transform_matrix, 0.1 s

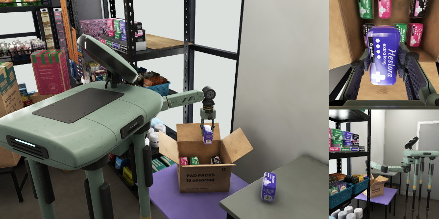R 789 -163 854, -4 -3 -100, -48 88 0, 45. Base. Camera -610 -629 1641, 81 44 -40, 47 -88 -2
matrix: -0.875 -0.482 -0.044 0.789 -0.481 0.876 -0.027 -0.163 0.051 -0.003 -0.999 0.854; gripper: 0.045
base: 0.000 0.000 0.000

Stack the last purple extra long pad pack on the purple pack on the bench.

matrix: -0.842 -0.538 -0.042 0.779 -0.537 0.843 -0.029 -0.173 0.051 -0.002 -0.999 0.895; gripper: 0.044
